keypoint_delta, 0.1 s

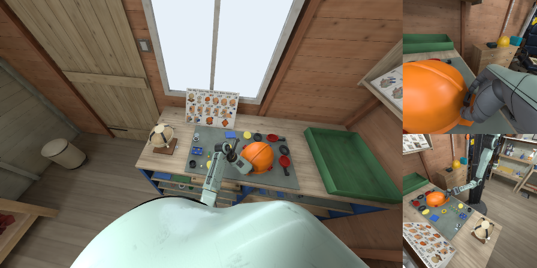R 295 818 381, 39 87 31, 63 0 -78, 28, tips 20 24 148, 20 89 150, 8 53 90, -14 48 80. Base. Head -36 52. Camera 880, 0 78 62, 100 0 0

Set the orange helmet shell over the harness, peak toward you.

R500500500502501496496501503t500503500i500497500m500500500r500500500 E501500
